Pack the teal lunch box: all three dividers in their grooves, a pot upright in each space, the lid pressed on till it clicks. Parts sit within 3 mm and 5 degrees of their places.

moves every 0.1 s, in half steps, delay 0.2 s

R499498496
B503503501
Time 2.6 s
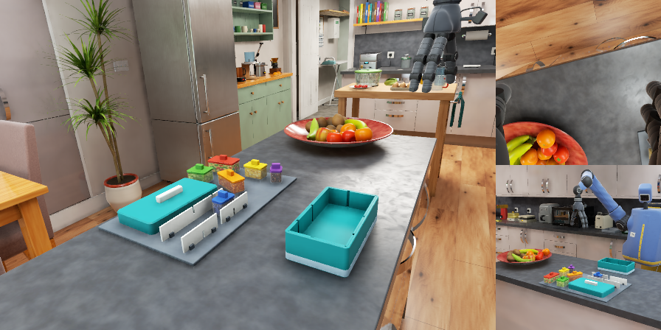C520 R623525464500600500423500436152t500408677i515590678m485590678e734427448

B509510502
B518520504
B526530507
B533538509
B538544510
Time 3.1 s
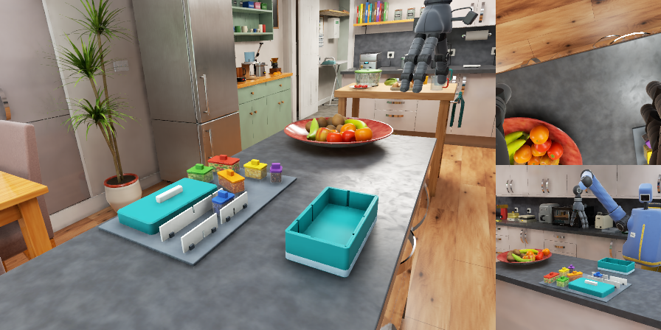C520 R614524463500600500424500435152t500408677i515590678m485590678e727427448

B542548511
B542548512
B541546511
B537542510
B531536509
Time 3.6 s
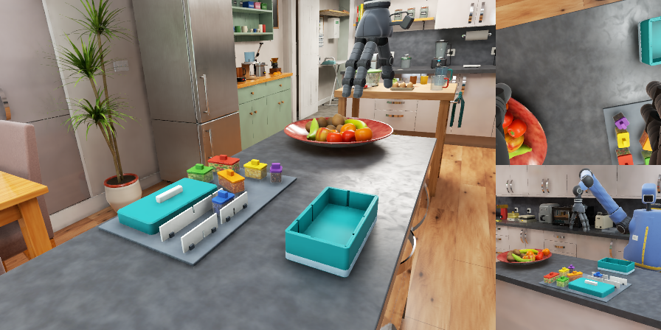C520 R576525460501600500426500432152t500408677i515590678m485590678e692427450

B524527507
B515516504
hold
hold
R503496497
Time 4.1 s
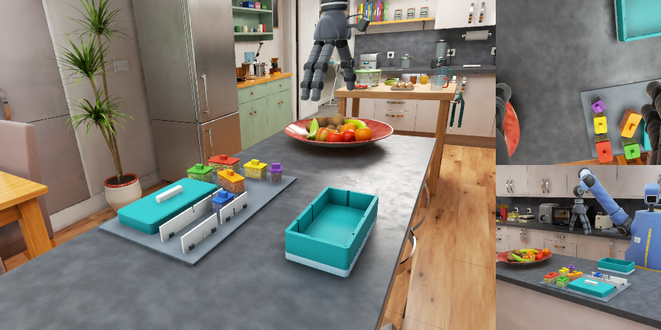C520 R554525458501600500428501431152t500408677i515590678m485590678e668427450

hold
hold
R497496497
R501488498e503494503
R503478497e501484504
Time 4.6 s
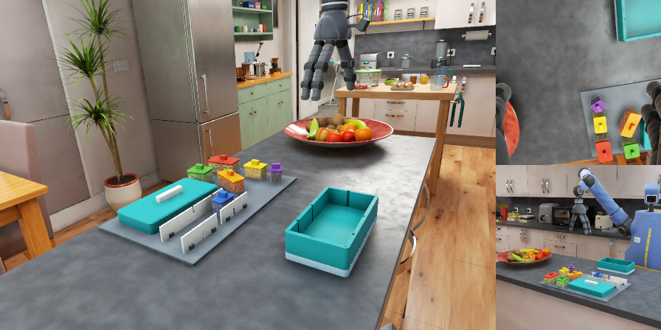C520 R554525458501600500428500431152t500408677i515590678m485590678e666427450

R501466496e499472504
R499456496e499464502
R499446496e498458500
R499446496e498458500
R499452496e499460502
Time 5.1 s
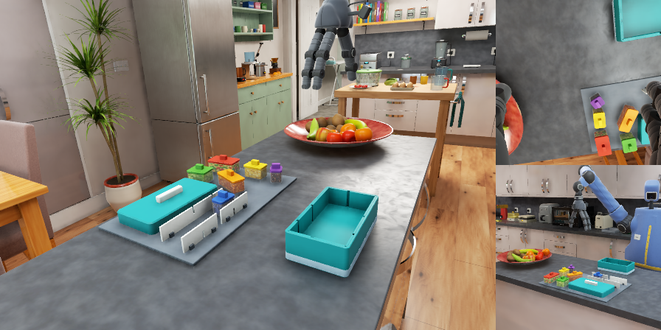C520 R555517458500600500428500431152t500408677i515590678m485590678e667421450

R499458496e499462504
R501456496e499460504
R501454496e499460504
R499454496e499460504
R499458496e499462504
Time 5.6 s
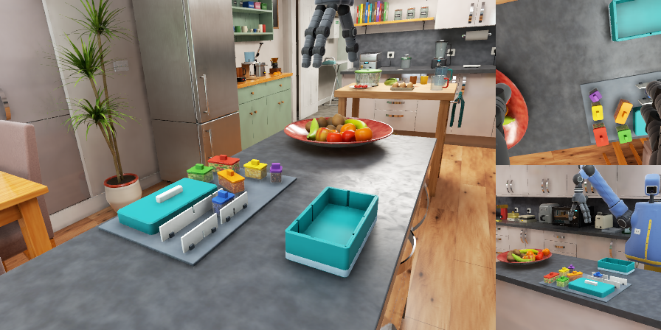C520 R555505458500600500428500431152t500408677i515590678m485590678e667409449

R500456498e499462504
R501454498e499460504
R501454496e499458502
R501456496e499460504
R499456496e499460504
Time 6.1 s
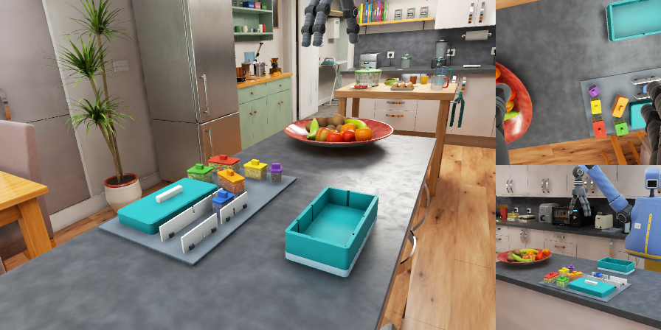C520 R555493458500600500428500431152t500408677i515590678m485590678e667398449

R499454496e499460504
R499454496e499460504
R499458496e500462506
R501470496e499466511
R501482496e498480509
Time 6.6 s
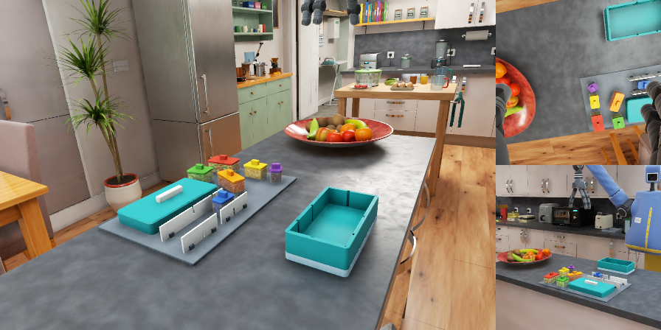C520 R554482458500600500428500431152t500408677i515590678m485590678e667387449

hold
hold
hold
hold
hold
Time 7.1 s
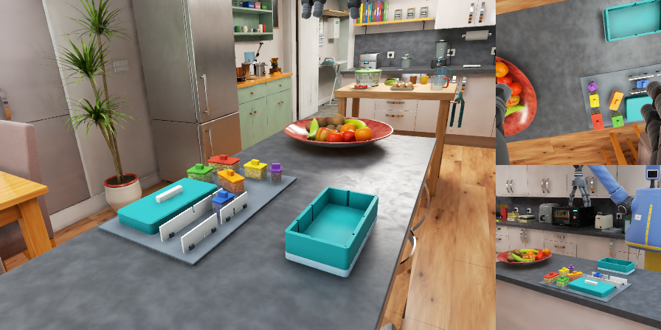C520 R555480458500600500428500431152t500408677i515590678m485590678e667382450

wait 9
R490498492t500508500i500492500m500492500
R478500487t500512500i500488500m500488500
R457504478t500511500i500489500m500489500
R438512468500498500500t500509499i500490499m500490499
R417526457500496500500t500507499i500489499m500489499e421510497
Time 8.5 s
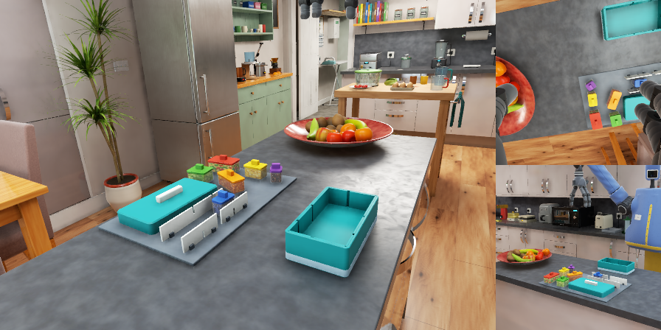C520 R552480457500600500428500431140t500418677i515580679m485580679e665382450

R404540452500496500500t500506500i500489500m500489500e406514496
R399552451500494502500t500506500i500488500m500488500e401524500
R399562451500492502500t500507500i500488500m500488500e400534504
R406572453500492502500t500508500i500488500m500488500e401540506
R408578453500492502500t500508500i500488500m500488500e401544506
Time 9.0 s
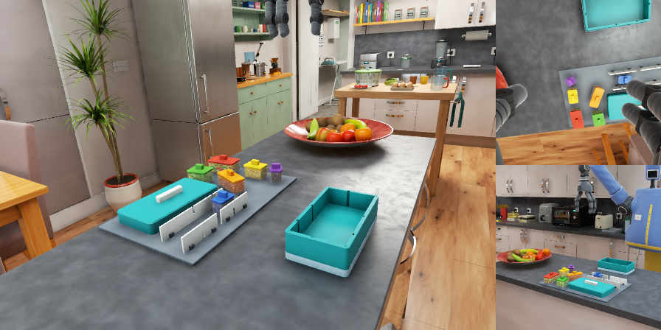C520 R529490446501600500431501428113t500428677i515564678m485564678e643384448

R410582454501492504500t500509500i500488499m500488499e404550505
R413588458501492504500t500509500i500488494m500488494e406554505
R420594460500494502500t500510500i500488489m500488489e408558504
R427598463500494502500t500510500i500487484m500487484e412562503
R432606465500494502500t500510499i500489488m500489488e416568502
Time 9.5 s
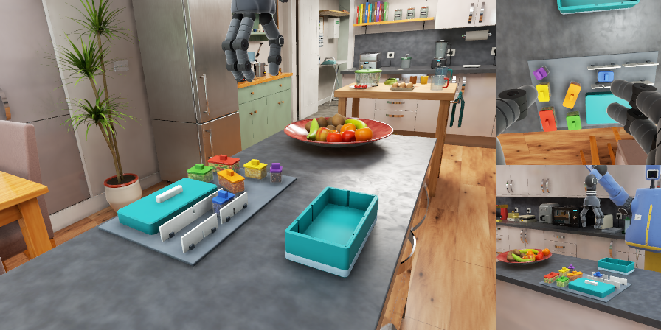C520 R505512435501600500436501423080t500441677i515544675m485544675e616395447

R436608468501494504500t500512491i500490493m500490493e420570503
R446612472501494504500t500512487i500490498m500490498e425574506
R455612476501494504500t500512484i500488499m500488499e434574508
R467606483500496502500t500511490i500495500m500495500e445572510
R476594487t500508495i500495500m500495500e455564509
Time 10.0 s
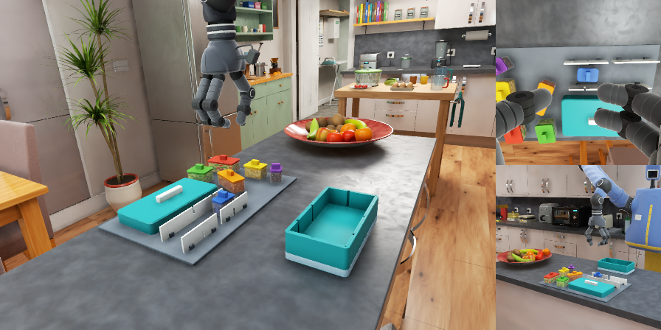C520 R489541427501600500440501420044t500460667i515527660m485527660e594411445

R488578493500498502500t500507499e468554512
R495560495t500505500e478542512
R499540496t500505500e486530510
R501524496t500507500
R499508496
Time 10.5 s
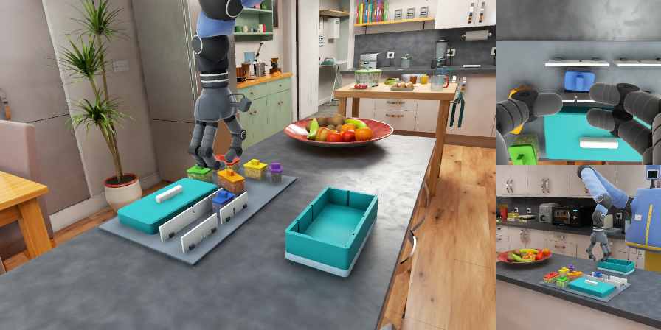C520 R484562425500600500442500419026t500472659i515520660m485520660e583425447

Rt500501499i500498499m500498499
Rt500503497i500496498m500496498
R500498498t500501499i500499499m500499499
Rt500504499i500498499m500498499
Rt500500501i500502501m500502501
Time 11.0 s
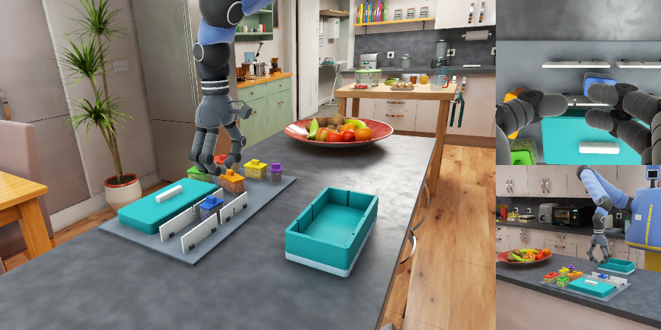C520 R484564424500600500442500419017t500478657i515518659m485518659e582427447

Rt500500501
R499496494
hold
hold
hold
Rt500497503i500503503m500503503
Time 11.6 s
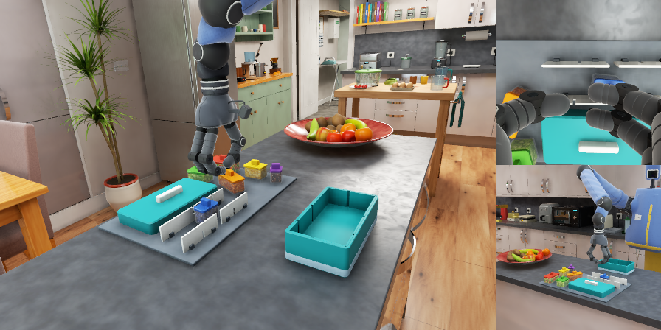C520 R484564424500600500442500419018t500479658i515519660m485519660e582427447

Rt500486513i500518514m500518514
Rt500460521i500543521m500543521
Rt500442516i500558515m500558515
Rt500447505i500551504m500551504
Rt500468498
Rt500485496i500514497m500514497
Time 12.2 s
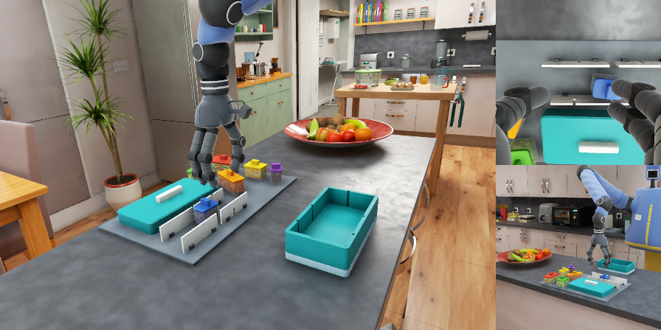C520 R484564424500600500442500419094t500442680i515559681m485559681e582427447

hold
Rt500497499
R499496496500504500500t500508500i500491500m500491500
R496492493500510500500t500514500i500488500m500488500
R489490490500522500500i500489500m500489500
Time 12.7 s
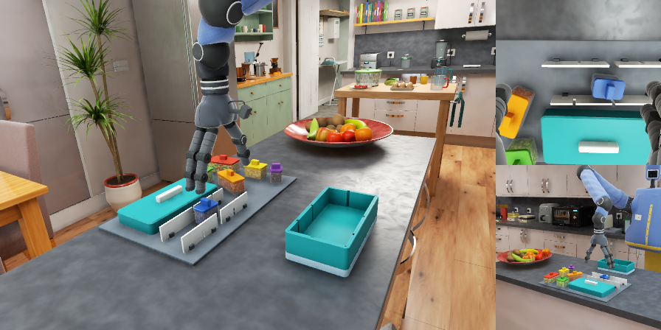C520 R484564424500600500442500419152t500408676i515590678m485590678e582427447

R482490486500536500500t500509499i500490499m500490499
R473494482500552500500t500506500i500489500m500489500e478528495
R466496478500566500500t500506500i500489500m500489500e471536493
R461500475500574500500t500506500i500488500m500488500e465544490
R460502473500578500500t500507500i500489500m500489500e463548491
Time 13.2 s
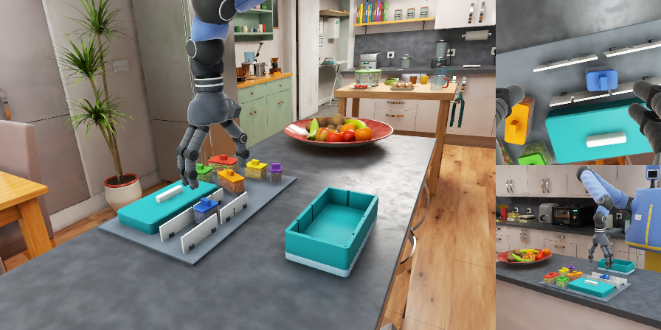C520 R480562422500600500423500437124t500425676i515572678m485572678e580431447

R460506473502580500500t500507500i500489500m500489500e462550487
R460508473502580501500t500508500i500488500m500488500e461552485
R461512475500576502500t500508500i500488500m500488500e463552484
R465512476500568500500t500509500i500488500m500488500
R470512481500558500500t500509500i500488500m500488500
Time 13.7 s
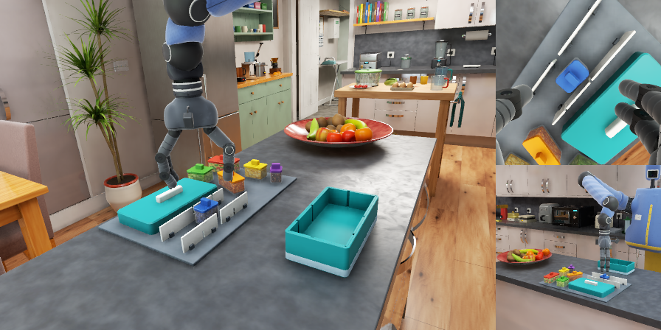C520 R470564416500600500400500502097t500435677i515555678m485555678e571442444

R477516483500546502500t500509500i500488500m500488500
R484516487500534502500t500509500i500488500m500488500
R492514492500520502500t500512500i500488500m500488500
R497510495502510500500t500512500i500488500m500488500
Rt500512500i500487500m500488500
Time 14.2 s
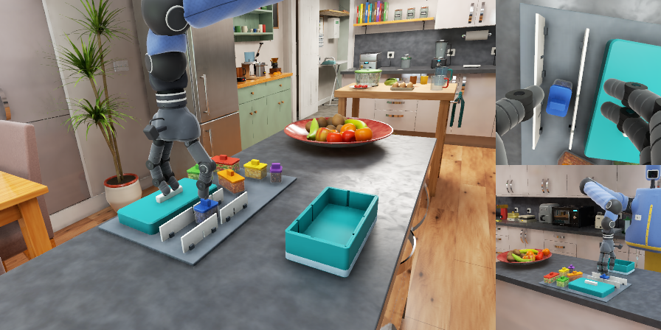C520 R462568411500600500413500549066t500449677i515537678m485537678e565452442

R499500496500500500500t500512500i500487500m500487500
Rt500512500i500494500m500494500
R501498498t500512500i500495500m500494500
Rt500512500
Rt500501499i500498499m500498499
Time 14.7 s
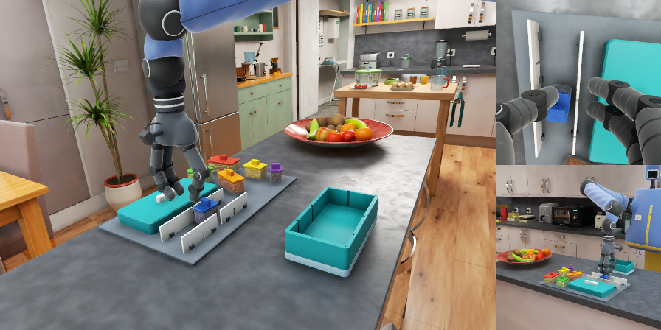C520 R462570411500600500415500553030t500467677i515520678m485520678e564454441

Rt500506498i500493498m500493498
Rt500505500i500499500m500499500
R501502498t500503501
R502510500t500503501m500503501
R502524500e494516500
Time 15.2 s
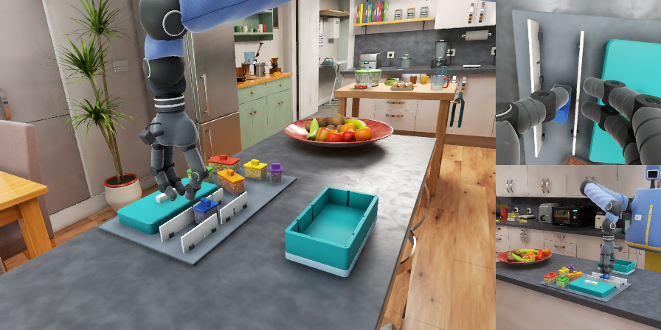C520 R462570411500600500415500553013t500478676i515514677m485514677e564453441

R502538500e492524500
R501542498e490532500
R501540498e492530500
R500528498
R501516498
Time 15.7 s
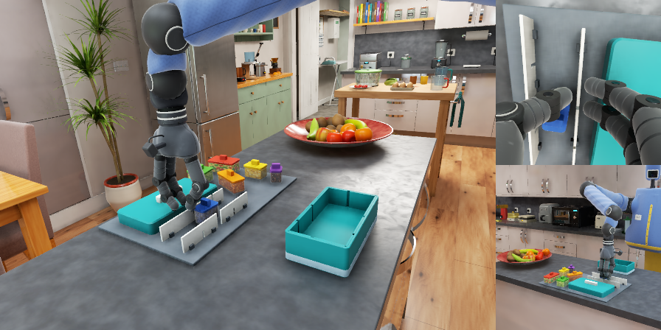C520 R462577411500600500415500553013t500481677i515516678m485517678e563458442

R501506498
hold
hold
hold
Rt500505500i500495500m500495500
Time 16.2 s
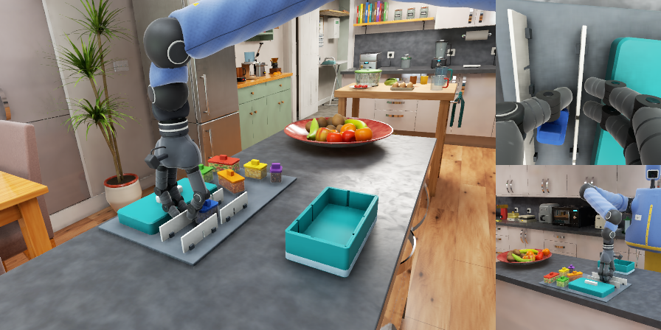C520 R462582411500600500415500553013t500481677i515516678m485517678e562460442

hold
Rt500505500i500495500m500494500
Rt500505500i500494500m500494500
Rt500505500i500495500m500494500
Rt500504498i500497498m500497498
Rt500513494i500490495m500490495
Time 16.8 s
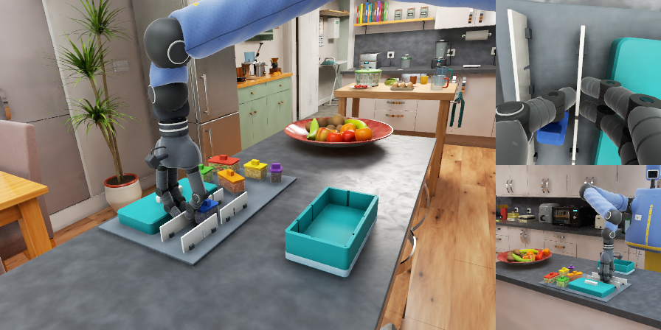C520 R462582411500600500415500553001t500487677i515511679m485511679e562460442

Rt500521488i500483491m500484491
R500492498t500523487i500481491m500482491
R501482498t500523488i500481491m500481491
R501462496
R501442498
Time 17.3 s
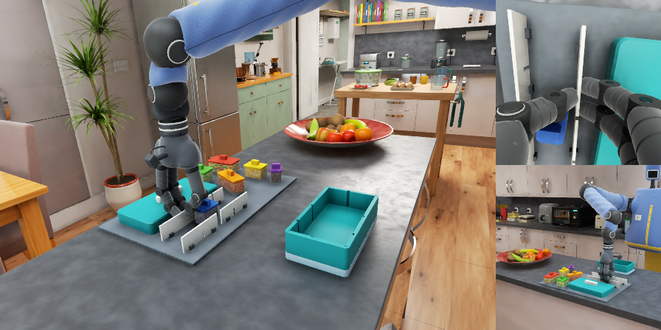C520 R462581411500600500415500553000t500489676i515510678m485510678e562460442

R501438498
R501450498
R500468498
Re498492492
hold
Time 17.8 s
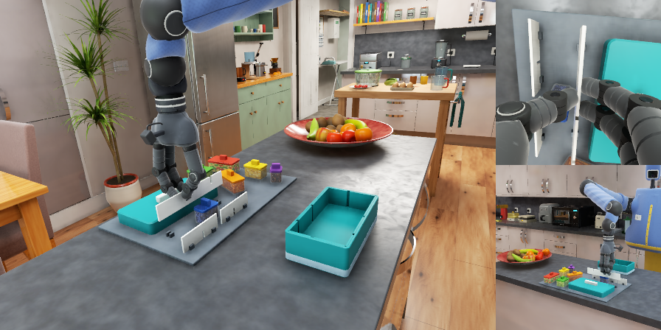C520 R462569411500600500415500553000t500489676i515510678m485510678e564454442

R501498498
hold
hold
R505488497500496500500
R511478495500490500500
R523468494502476501500
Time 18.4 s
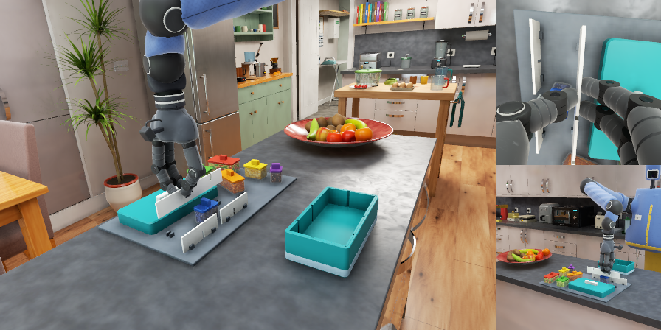C520 R462568411500600500415500553000t500489676i515510678m485510678e564452441

R539466492502460501500
R553468491502444500500e536454520
R565472488500432500500e540450521
R569476489500426500500e548450525
R573480488500422500500e547452523
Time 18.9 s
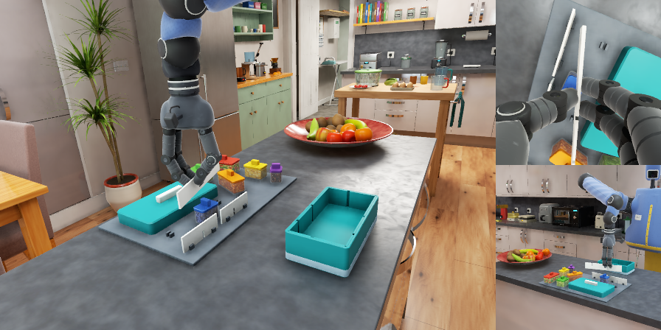C520 R471561410499600501402499521000t500489676i515510678m485510678e571443445

R573484488502420500500e547454521
R573488488500420500500e546458519
R573490488500422498500e548462519
R573490488500422498500e548464517
R573492488500422500500e548464517
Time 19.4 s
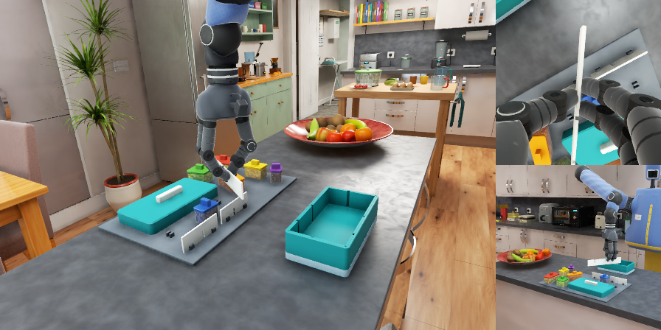C520 R490557408497600501412497452000t500489676i515510678m485510678e584429451

R573494486498422500500e548466517
R573496488498422500500e545470516
R573498488500422500500e545472514
R573498488500420500500e542474512
R571500487498420499500e542476512
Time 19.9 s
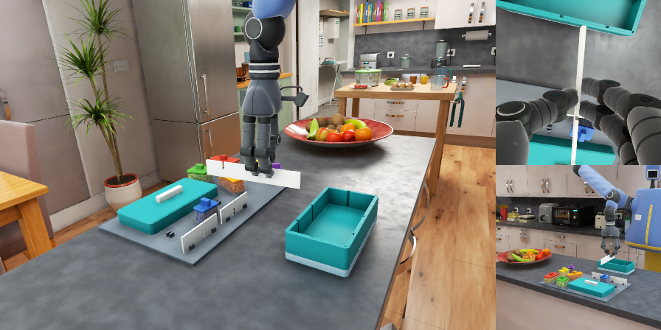C520 R509556406496600498465497406000t500489676i515510678m485510678e597419455

R571502488498422499500e540478511
R571504488498422499500e537480509
R571506487498422500500e535482508
R569508487498424500500e531484507
R563512488500432498500e522490505
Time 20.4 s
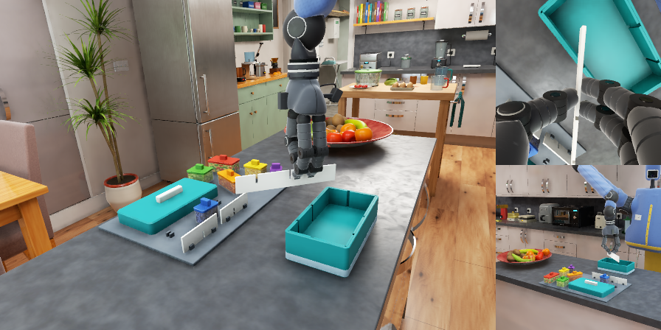C520 R528557403498600495536496407000t500489676i515510678m485510678e608411457

R555514490500440498500e516494504
R543516491500450498500e507500504
R533518492500462498500e501504506
R521520493500476498500e496510507
R513516495500488500500e496510507
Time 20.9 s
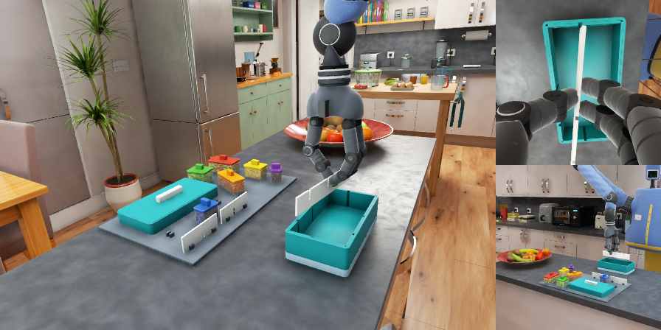C520 R543561402501600494580495440000t500489676i515510678m485510678e614408458

R505508497500494500500e497506505
hold
hold
hold
R500500498
R498506499
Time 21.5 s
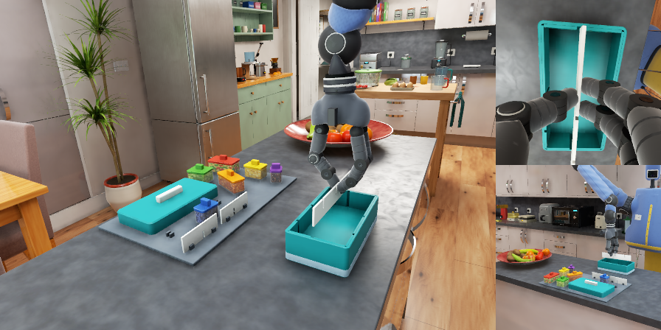C520 R546564401502600494585495447000t500489676i515510678m485510678e613409458

R498510499
R498510499
R500508498
R500508498500500498500
R499506496
